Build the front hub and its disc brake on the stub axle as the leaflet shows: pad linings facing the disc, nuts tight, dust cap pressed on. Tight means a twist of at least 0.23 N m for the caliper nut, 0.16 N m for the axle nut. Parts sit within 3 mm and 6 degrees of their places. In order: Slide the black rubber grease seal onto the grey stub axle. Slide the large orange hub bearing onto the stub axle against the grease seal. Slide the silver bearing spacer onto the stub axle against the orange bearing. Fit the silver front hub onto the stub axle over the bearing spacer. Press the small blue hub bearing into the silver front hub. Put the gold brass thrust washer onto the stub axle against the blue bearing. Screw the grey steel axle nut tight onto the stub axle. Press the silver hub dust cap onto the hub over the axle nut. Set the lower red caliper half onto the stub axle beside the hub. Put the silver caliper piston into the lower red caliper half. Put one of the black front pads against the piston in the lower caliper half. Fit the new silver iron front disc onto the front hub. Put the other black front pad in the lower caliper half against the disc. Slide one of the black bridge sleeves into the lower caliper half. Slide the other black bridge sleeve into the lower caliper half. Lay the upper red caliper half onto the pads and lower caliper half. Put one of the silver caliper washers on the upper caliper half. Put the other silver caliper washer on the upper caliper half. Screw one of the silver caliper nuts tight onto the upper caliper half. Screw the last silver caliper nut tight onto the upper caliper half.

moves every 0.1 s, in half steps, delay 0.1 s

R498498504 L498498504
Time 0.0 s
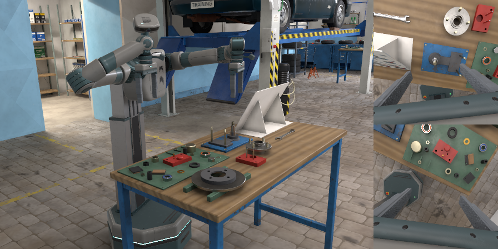C516 R448587669500600500459500409128e377556644 L562594720500600500459500409128e556545803

B500498499
B501492496
B502483492
B503473488
R496502494 B504465484
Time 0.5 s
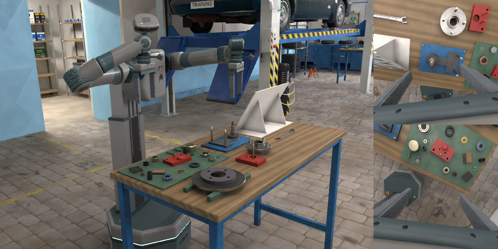C516 R445586666500600500457500409128e373556641 L560594715499600500458500409128e555545799

B505457481
B505451478
B506445475
B506441473
B506438472
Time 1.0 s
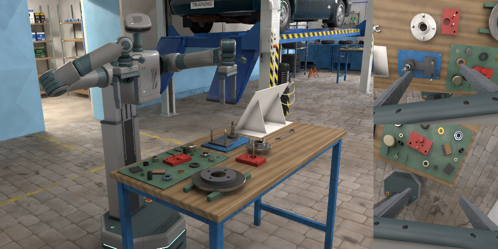C516 R426587640500600500451500413128e354556624 L544594681499600500451500413128e546545768

B506436471
B507435470
B507435470
B506437471
B506440472
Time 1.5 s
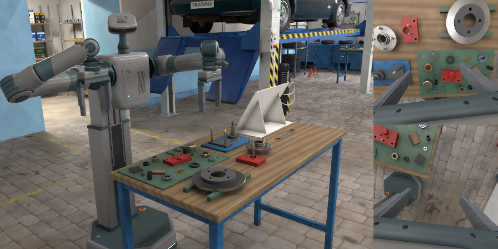C516 R397587609500600500442500419128e325556601 L519594637500600500442500419128e531545725

B506444474
B505450477
B504456480
B504463483
B504471487
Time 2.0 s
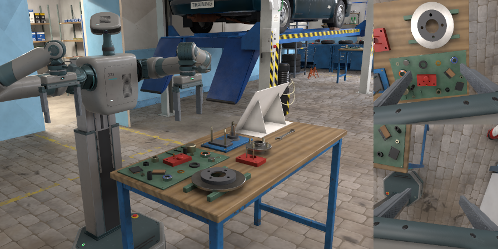C516 R371587587500600500435500424128e298557584 L495594605500600501435500424128e514545690

L502498504 B503481491
B501490495
hold
hold
hold
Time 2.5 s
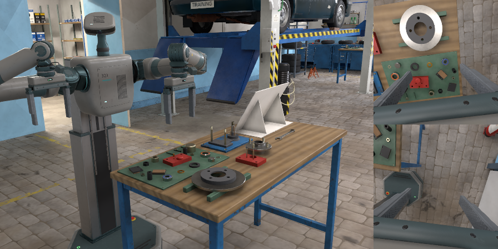C516 R365587582500600500434500425128e289557578 L489594597500600501434500425128e508545678

hold
hold
hold
hold
hold
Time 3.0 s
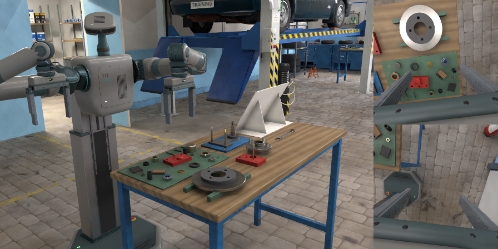C516 R364587582500600500433500425128e289556579 L489594596500600501434500425128e507545678

L505508518500500500460
L510522533498500500460
L517548551498500500460
L524572566498500500476
L529600580500500500500
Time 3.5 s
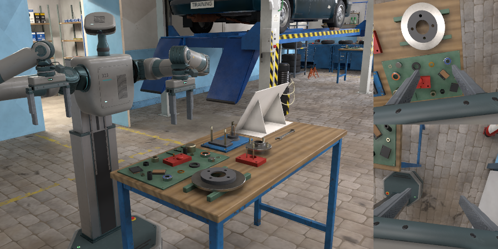C516 R365587582500600500434500425128e289556579 L491598601500600500434500425070e511547681

L533620590
L532634596e561582582
L532638596
L531632590
L527626582
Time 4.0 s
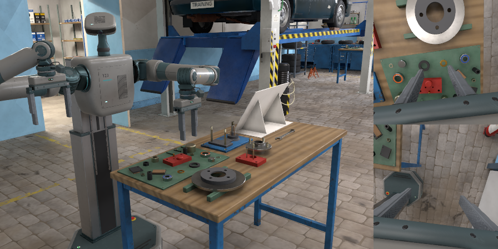C516 R365587582500600500433500425128e289556579 L497622618500600500434500425064e524562697

L524612570
L518598559
L513578543
L510560533
L505536520
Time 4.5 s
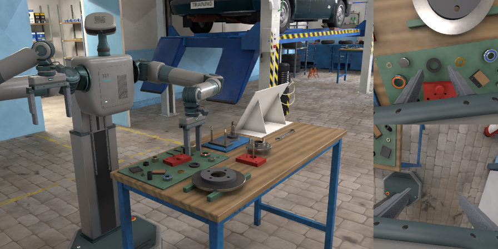C516 R365587582500600500433500425128e289557579 L501643630500600500434500425064e529576710

L501518510
hold
hold
hold
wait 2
L500496504
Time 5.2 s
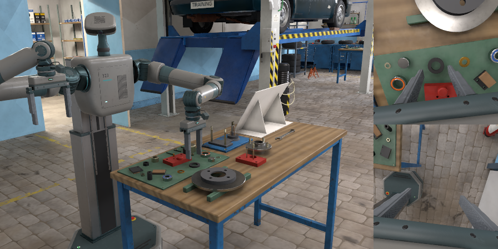C516 R365587582500600500433500425128e289557579 L502647631500600500434500425064e530579712

L500496506
hold
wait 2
L502522500
L502544496
L502558496
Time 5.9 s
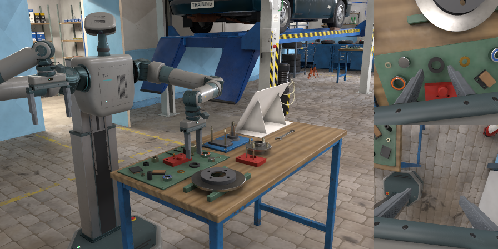C516 R365587582500600500433500425128e289557579 L502647632500600500434500425064e530579712

L500552498e492524496
L500540502
L500528504
hold
L500508502
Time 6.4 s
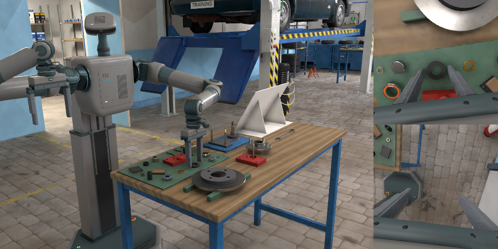C516 R365587582500600500433500425128e289556579 L502656631500600500434500425064e529583712

L500502502
L500500502500500500478
hold
hold
hold
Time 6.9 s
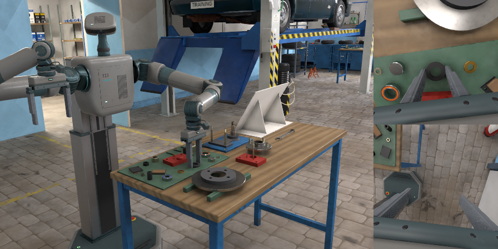C516 R365587582500600500433500425128e289556579 L502658631500600500434500425049e529584712

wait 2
L500478502
L500458504
L502428508
L509410519
L529404550
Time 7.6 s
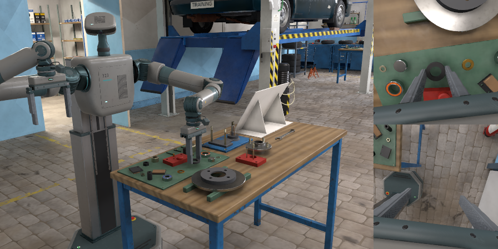C516 R365587582500600500433500425128e289556579 L502651631500600500434500425049e529582712

L551412585
L569426616e545454617
L578438633e542458633
L582446641e535462642
L582450641e527466648
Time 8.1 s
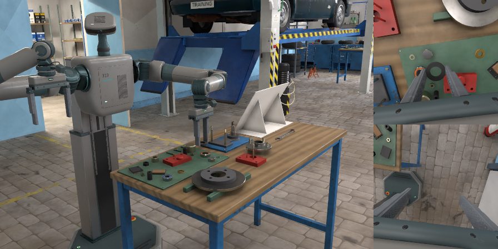C516 R365587582500600500434500425128e288556579 L515635652500600499434500425049e538571734

L582452641
L582452641
L581454643
L583458643
L583468645
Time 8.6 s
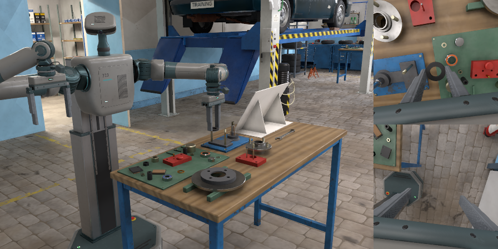C516 R365587582500600500433500425128e288556579 L529626676500600499434499425049e540566758

L585480647
L585490647
L585496647e464484628
L585504645
L582512641
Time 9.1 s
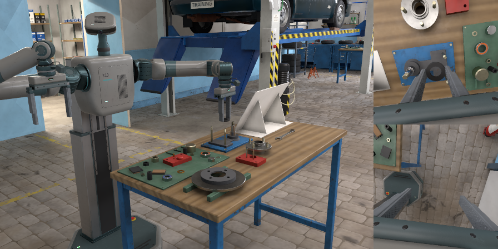C516 R365587582500600500433500425128e288556579 L546623705499600499433499425049e535564787

L569534618
L551560589
L529578554
R498500500 L514586527
L503576510
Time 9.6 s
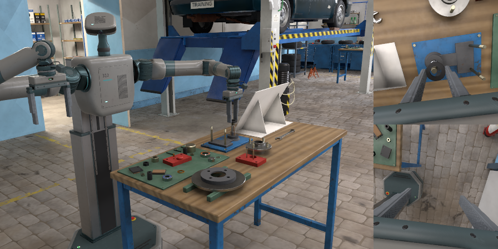C516 R365587582500600500433500425128e289557579 L558633724499600500434499425049e528564803

L500562504
L498538502
hold
hold
hold
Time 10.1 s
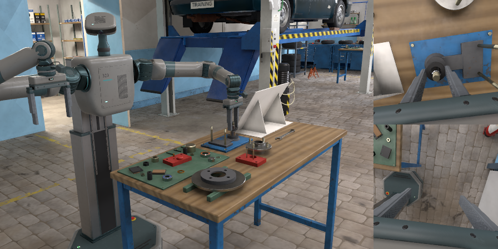C516 R365587582500600500434500425128e289557579 L558643725500600500434500425049e528567804

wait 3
L498498500
hold
L498498498
hold
L498498500
hold
hold
L498500502
L500504502
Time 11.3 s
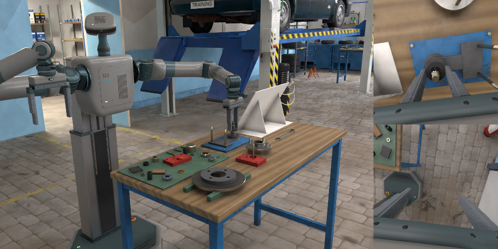C516 R365587582500600500433500425128e289557579 L558643724500600500434500425049e528567804

L500508500
L500512500
L498514500
L498514502
L498514502
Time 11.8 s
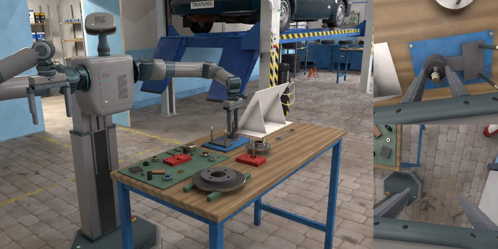C516 R365587582500600500433500425128e289557579 L558645724500600500434500425049e528568803

L500514502
L500514502
L500514502
L498514502
L498514502
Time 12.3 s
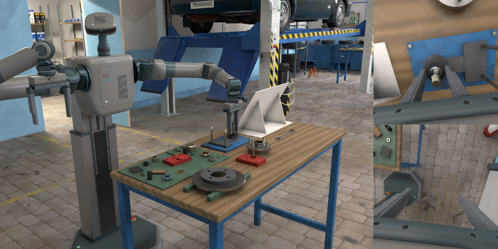C516 R365587582500600500433500425128e289557579 L558648724500600500434500425049e528569803

L498514502
L498510502
L498506502
hold
hold
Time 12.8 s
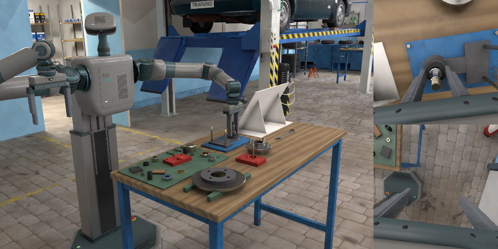C516 R365587582500600500433500425128e289557579 L558651724500600500434500425049e528570803

hold
L500500502500500500515
L500500502500500500511
hold
hold
L498498500
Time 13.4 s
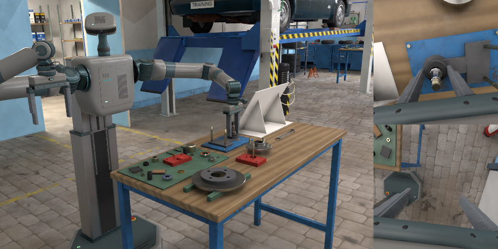C516 R365587582500600500433500425128e289557579 L558651724500600500434500425060e528570803

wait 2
L498478500
L498454502
L500420502e502474500
L498396500e502466502
L487380485e509466487
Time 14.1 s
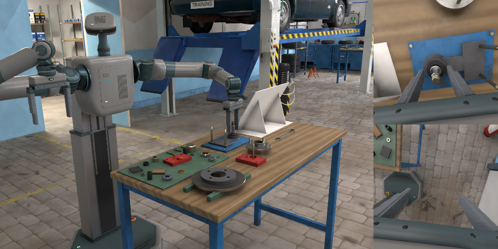C516 R365587582500600500433500425128e289557579 L558644724500600500434500425060e528568804

L472378464e516468473
L448404427
L426436395502500500504
L410470370
L402488360
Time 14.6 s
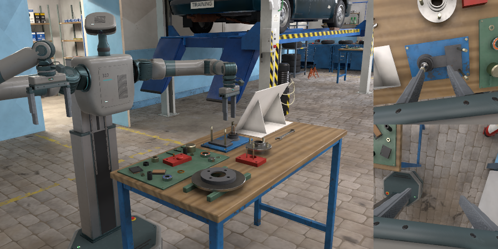C516 R365587582500600500433500425128e289556579 L548624710500600500434500425064e533563793

L401498358e540508362
L401504358e535506360
L404528364
L410552372
L417574385
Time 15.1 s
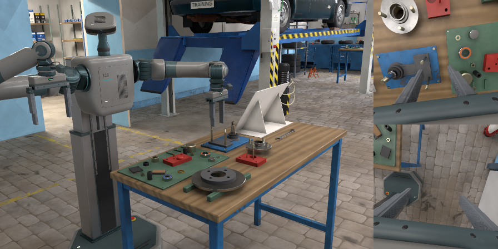C516 R365587582500600500434500425128e288556579 L530627682500600501434501425064e539566766

L428582397
L439578416
L448572431
L461560450
L472550464
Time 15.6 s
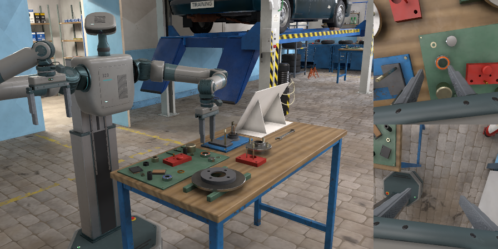C516 R365587582500600500434500425128e288556579 L519641666500600501434501425064e539574749

L485532479
hold
hold
hold
hold
hold
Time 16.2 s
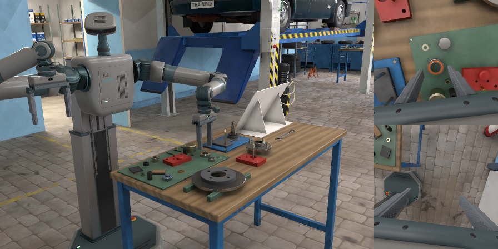C516 R365587582500600500433500425128e288556579 L516647662500600501434501425064e538578744

hold
L500498504
L502498506
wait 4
L500522502498500500500e498506498
L500544502
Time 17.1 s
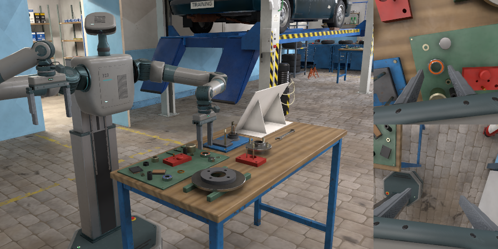C516 R365587582500600500433500425128e288556579 L516647662500600501434501425064e538578744

L500556502
L500550502
L498538502
L500528502
hold
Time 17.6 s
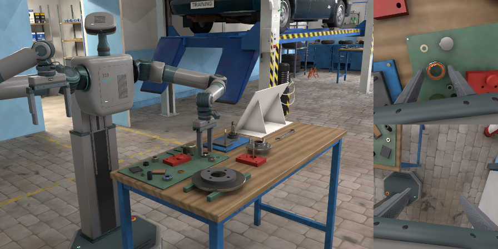C516 R365587582500600500433500425128e288556579 L516655662500600500434500425064e537582745

hold
hold
L498500502500500500478
hold
hold
L500498504
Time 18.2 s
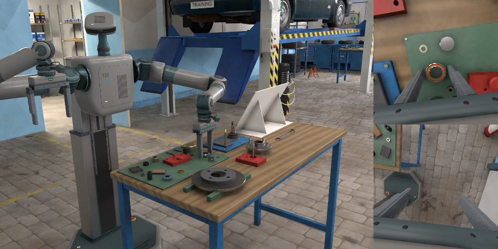C516 R365587582500600500433500425128e288556579 L516658662500600500434500425064e537583745

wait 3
L500498502
L500498502500500500492
hold
hold
L500476502
L500452504
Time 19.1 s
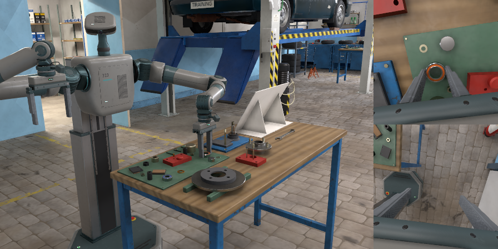C516 R365587582500600500433500425128e288556579 L516658663500600500434500425050e537583745

L505420510
L513400523
L535388552
L555386584e513430589
L572390609
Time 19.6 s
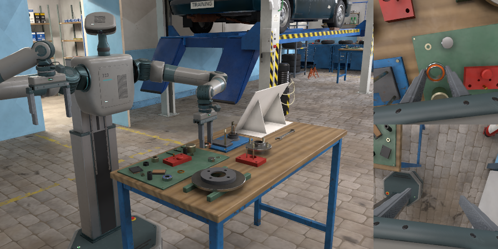C516 R365587582500600500433500425128e288556579 L519641666500600500434500425050e539573752

L581398623
L586418634
L590440640
L593464644
L597482648
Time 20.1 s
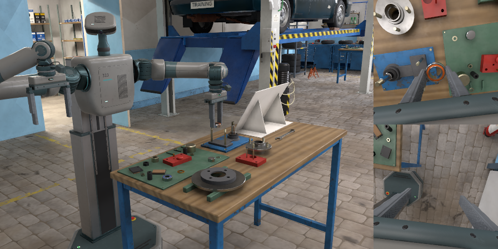C516 R365587582500600500433500425128e288556580 L535625691500600500434500425050e537564779

L599496650
L597508648e457490618
L586530632e460494596
L570552606
L542576569
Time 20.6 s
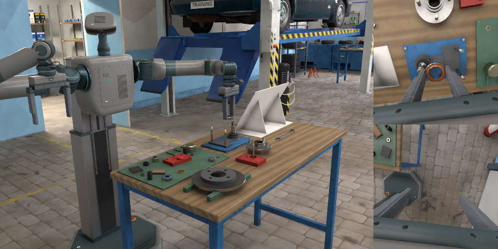C516 R365587582500600500433500425128e288556579 L553625716499600499434499425050e531563798

L522586535
L507582514
L500566504
L498542502
hold
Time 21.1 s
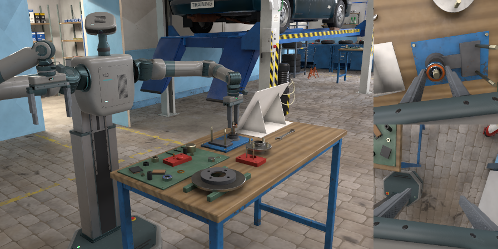C516 R365587582500600500433500425128e288556579 L558640725500600500434500425050e528566804

hold
hold
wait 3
L498498500
L496498498
hold
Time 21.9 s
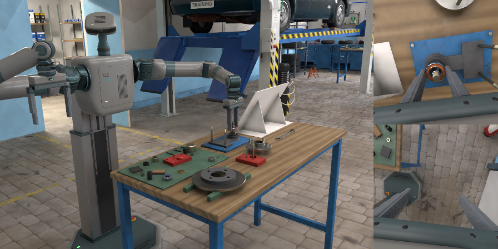C516 R365587582500600500433500425128e288556579 L558643725500600500434500425050e528567804

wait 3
L500498502
L500502502
L500506502
L498510502
L498512500
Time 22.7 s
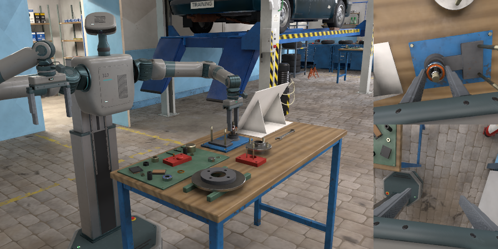C516 R365587582500600500433500425128e288556579 L558644724500600500434500425050e528567804

L498512500
L498512500
L498512502
L498514502
L498514502
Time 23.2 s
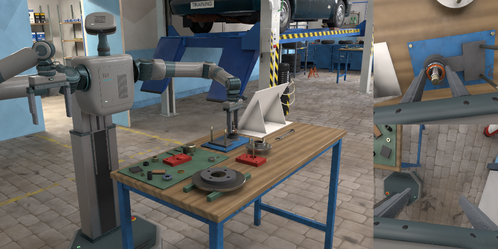C516 R365587582500600500433500425128e288556579 L558647724500600500434500425050e528568803

hold
hold
hold
hold
L500500502500500500515
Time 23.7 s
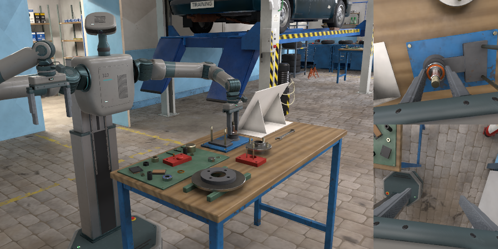C516 R365587582500600500433500425128e288556579 L558649724500600500434500425050e528569803

L500500502500500500510
hold
L498498500
hold
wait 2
L498478502
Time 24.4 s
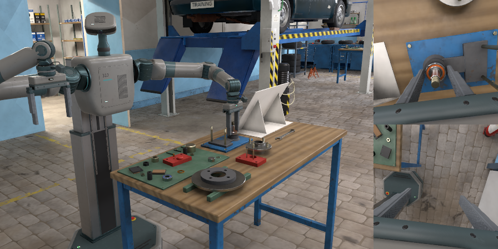C516 R365587582500600500433500425128e288556579 L558649724500600500434500425060e528569803

L500452502
L500418502
L494394498
L473384482
L444390461e513470479
